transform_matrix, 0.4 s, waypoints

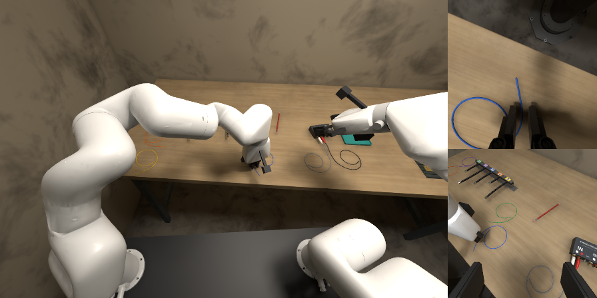R 402 -370 248, 59 40 -71, 56 -83 0, 89. L 404 -153 36, -2 -6 -100, -26 96 -5, 15. Camera -27 -4 680, 62 -3 -78, -5 -100 0
right matrix: 0.586 0.558 0.588 0.402 0.394 -0.830 0.395 -0.370 0.708 0.000 -0.706 0.248; gripper: 0.089
left matrix: -0.964 -0.265 -0.022 0.404 -0.263 0.963 -0.056 -0.153 0.037 -0.049 -0.998 0.036; gripper: 0.015

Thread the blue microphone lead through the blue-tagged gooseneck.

right matrix: 0.586 0.559 0.587 0.402 0.394 -0.829 0.396 -0.370 0.709 -0.001 -0.706 0.248
left matrix: -0.963 -0.264 -0.049 0.406 -0.263 0.965 -0.018 -0.153 0.052 -0.005 -0.999 0.022
